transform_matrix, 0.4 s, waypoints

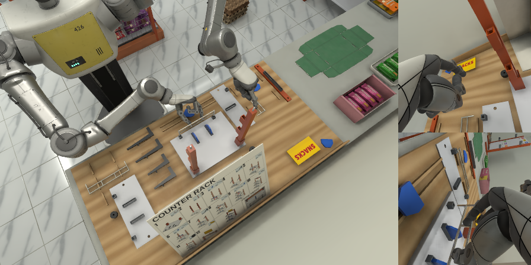R 558 255 874, 69 0 -72, 6 100 5, 26, tips 14 25 134, 17 86 135, 7 49 68, -11 47 60. L 622 448 968, 10 3 -99, -93 -35 -11, 0, tips 27 -85 102, 31 -118 131, 6 -44 70, -11 -41 63. Base. Camera 920 67 1701, -33 19 -92, 54 84 -2
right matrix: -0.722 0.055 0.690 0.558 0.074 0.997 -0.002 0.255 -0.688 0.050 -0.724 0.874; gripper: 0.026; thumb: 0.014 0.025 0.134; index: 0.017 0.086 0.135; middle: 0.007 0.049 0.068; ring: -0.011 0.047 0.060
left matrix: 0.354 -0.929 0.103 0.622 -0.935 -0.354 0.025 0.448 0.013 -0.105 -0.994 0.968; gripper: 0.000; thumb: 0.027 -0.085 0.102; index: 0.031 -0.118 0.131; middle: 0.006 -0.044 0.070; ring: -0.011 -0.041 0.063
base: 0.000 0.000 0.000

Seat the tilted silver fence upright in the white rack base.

right matrix: -0.733 0.056 0.678 0.558 0.079 0.997 0.003 0.256 -0.676 0.055 -0.735 0.868; gripper: 0.011; thumb: 0.015 0.033 0.132; index: 0.017 0.077 0.134; middle: 0.007 0.048 0.068; ring: -0.011 0.046 0.060
left thumb: 0.028 -0.086 0.102; middle: 0.006 -0.044 0.069
